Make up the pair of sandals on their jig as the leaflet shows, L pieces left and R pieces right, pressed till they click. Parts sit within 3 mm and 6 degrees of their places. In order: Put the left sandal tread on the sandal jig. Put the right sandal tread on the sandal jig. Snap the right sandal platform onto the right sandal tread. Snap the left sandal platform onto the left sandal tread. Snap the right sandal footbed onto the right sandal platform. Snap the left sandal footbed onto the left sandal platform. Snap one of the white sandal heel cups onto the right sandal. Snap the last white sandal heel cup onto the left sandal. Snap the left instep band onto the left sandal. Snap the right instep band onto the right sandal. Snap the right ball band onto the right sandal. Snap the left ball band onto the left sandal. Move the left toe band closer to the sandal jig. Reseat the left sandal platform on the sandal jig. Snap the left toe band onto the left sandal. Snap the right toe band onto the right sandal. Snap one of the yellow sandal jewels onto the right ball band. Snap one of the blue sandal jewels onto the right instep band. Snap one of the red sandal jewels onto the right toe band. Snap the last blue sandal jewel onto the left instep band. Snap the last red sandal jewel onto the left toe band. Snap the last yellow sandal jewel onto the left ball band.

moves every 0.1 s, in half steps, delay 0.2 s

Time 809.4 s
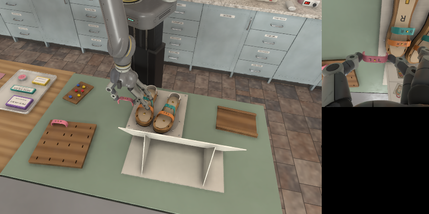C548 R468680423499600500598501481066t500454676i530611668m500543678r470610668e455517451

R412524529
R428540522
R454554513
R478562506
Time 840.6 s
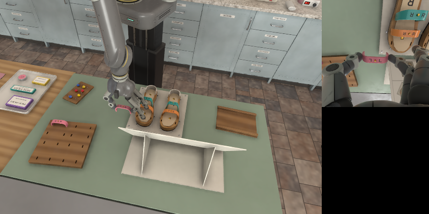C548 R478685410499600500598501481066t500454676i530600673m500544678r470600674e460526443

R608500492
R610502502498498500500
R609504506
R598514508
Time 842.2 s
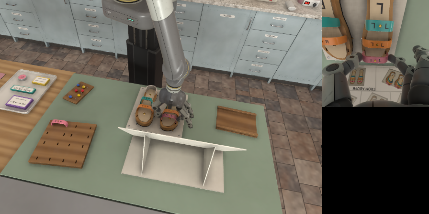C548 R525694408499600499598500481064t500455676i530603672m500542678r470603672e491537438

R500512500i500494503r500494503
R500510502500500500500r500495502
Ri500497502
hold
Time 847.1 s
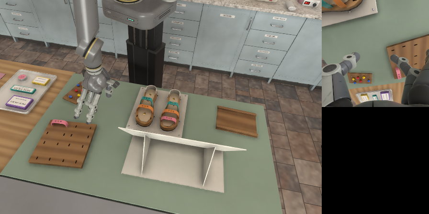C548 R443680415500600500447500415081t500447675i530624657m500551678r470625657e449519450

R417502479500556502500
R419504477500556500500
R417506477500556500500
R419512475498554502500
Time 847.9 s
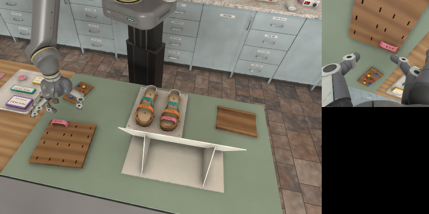C548 R406684405500600500401500487081t500447675i530624657m500551678r470625657e436532445

R479538494498514502500
R494522499
hold
hold
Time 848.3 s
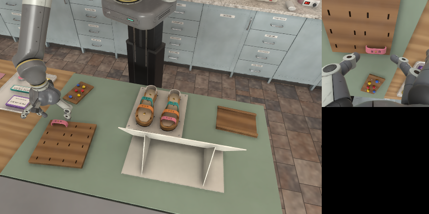C548 R397693402501600500400501508081t500447675i530624657m500551678r470625657e432541442

hold
hold
R502514498500500502500
R502528498
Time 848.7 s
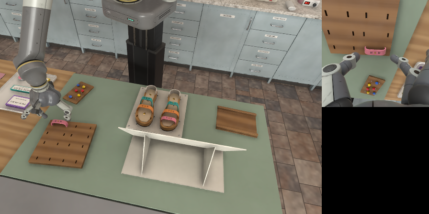C548 R397693402500600500400500508081t500447675i530624657m500551678r470625657e432541442

R502536500
R500536500
R500530500
R500522500
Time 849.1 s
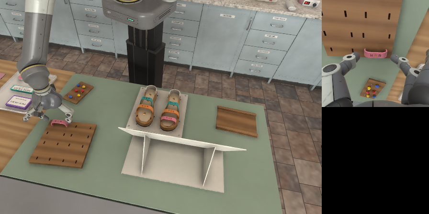C548 R398700402500600500400500508081t500447675i530624657m500551678r470625657e432546439

R500510500
hold
hold
hold
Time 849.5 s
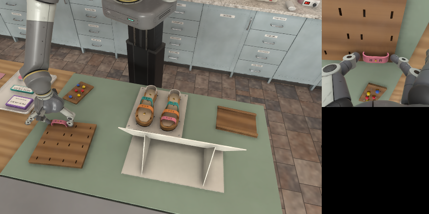C548 R398704402500600500400500508081t500447675i530624657m500551678r470625657e431549439

Rt500505500m500495500
R500502500
Rt500505500m500495500
Rt500505500m500495500
R498500500t500505500m500495500
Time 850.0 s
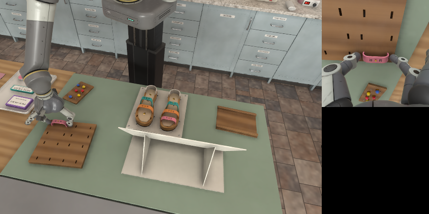C548 R398704402500600500400500508074t500450676i530624657m500547678r470625657e431549439

Rt500505500m500495500
Rt500501500m500499500
Rt500503500i500498502m500494500r500496503
Rt500504499i500495505m500492499r500493506
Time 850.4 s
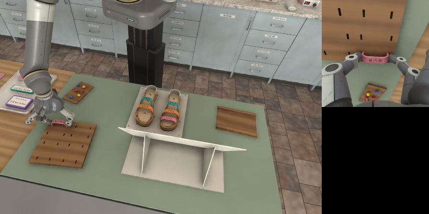C548 R397704402500600500400500508068t500453676i530624657m500545678r470625657e431549439

Rt500505499i500492506r500493506
Rt500506499i500492506m500492499r500492506
Ri500492506r500492506
Ri500492505r500492506
R500496500t500505500i500492505r500492505
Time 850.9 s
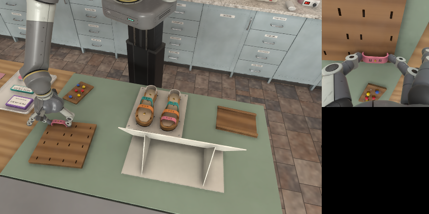C548 R397704402500600500400500508067t500454675i530617663m500544678r470617663e431549439

R500480500i500492505r500492505
R506464501
R529454506500502500500i500495503r500493504
R557454510i500494503
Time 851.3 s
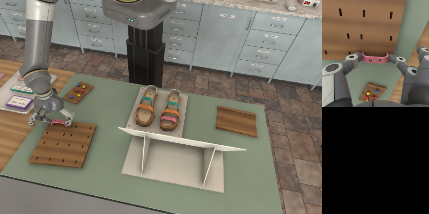C548 R398701402500600500400500508067t500454676i530607670m500544678r470606671e432545440

R586462510502502500500
R604474511502504500500
R612482513
R613488515500502500500
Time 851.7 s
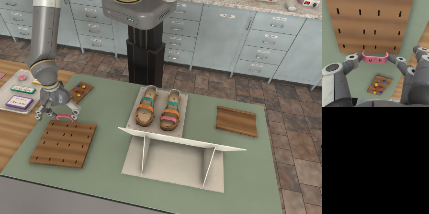C548 R413692404499600500400499510067t500454676i530601673m500544678r470601674e444534441

R613492515500504500500
R613492515
R614492513502502498500
R614492513502504498500
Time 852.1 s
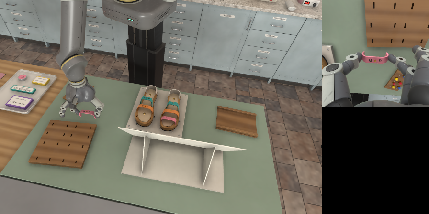C548 R438689407499600500401499513067t500454676i530600673m500544678r470600674e461528441

R613494515
R613496515500504500500
R613498515e575496513
R614500513500502498500
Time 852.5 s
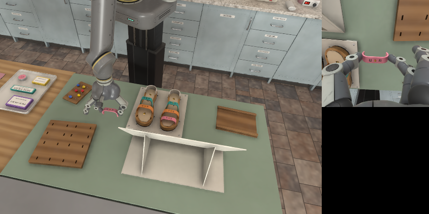C548 R463688410499600500401499515067t500454676i530600673m500544678r470600674e480526443

R605508514500502498500
R593516513500502500500
R566524507500502500500
R534526503
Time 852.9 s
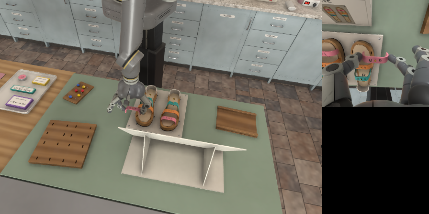C548 R485688413500600500402499517067t500454676i530600673m500544678r470600674e492526445

R510518502500500498500
R502504500
hold
hold
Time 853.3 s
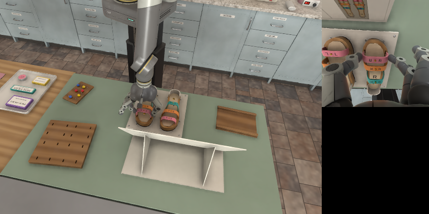C548 R495693414500600501402499518067t500454676i530600673m500544678r470600674e499530445

R498506500t500508499i500502500m500488498r500502499
R498512500500502500500t500517497i500504499m500474495r500504498
R500514500t500528494i500502499m500460488r500502499
R500512500t500531492i500497502m500456485r500498501
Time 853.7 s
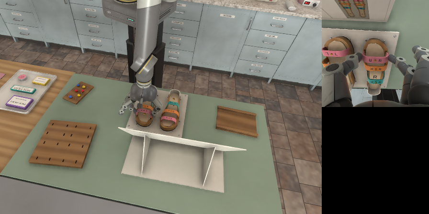C548 R495694414500600501402500519066t500454676i530602673m500543678r470601673e499531444

R500514500498500500500t500532492i500495502m500455485r500496502
R500516500i500494503r500495502
R500518502r500496502
R498518500i500496502r500496502
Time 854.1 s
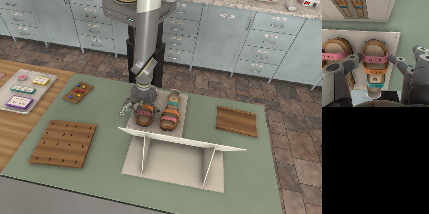C548 R495697414500600500402500519064t500455676i530600674m500542678r470600674e498534442

R498522500
R498528500
R500528502
R498526502
